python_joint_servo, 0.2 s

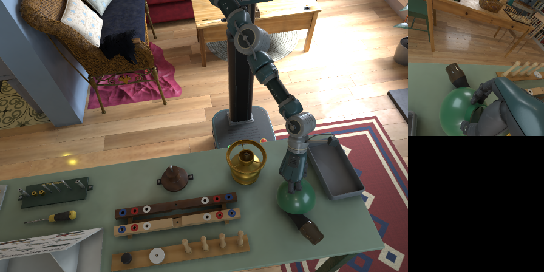R joints 66 -17 -54 5 19 -47 74, 739 36 126, 2 25 -97, 82 -55 -13, 38, tips 21 15 124, 23 63 123, 6 73 120, -10 43 56, -22 42 51. Torso joints 821. Base. Camera 1180 -270 1067, -59 0 -81, 11 99 -8
arm.servo_j([1.157, -0.296, -0.941, 0.081, 0.335, -0.827, 1.299])
arm.gripper.move(0.038)
arm.move_thumb(0.021, 0.015, 0.124)
arm.move_index(0.023, 0.063, 0.123)
arm.move_middle(0.006, 0.073, 0.120)
arm.move_ring(-0.010, 0.043, 0.056)
arm.move_little(-0.022, 0.042, 0.051)
torso.move(0.821)
base.move(0.000, 0.000, 0.000)

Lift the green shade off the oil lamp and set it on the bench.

arm.servo_j([1.134, -0.273, -0.937, 0.121, 0.340, -0.850, 1.295])
arm.gripper.move(0.078)
arm.move_thumb(0.015, 0.000, 0.123)
arm.move_index(0.023, 0.097, 0.124)
arm.move_middle(0.006, 0.100, 0.124)
arm.move_ring(-0.010, 0.041, 0.062)
arm.move_little(-0.021, 0.039, 0.055)
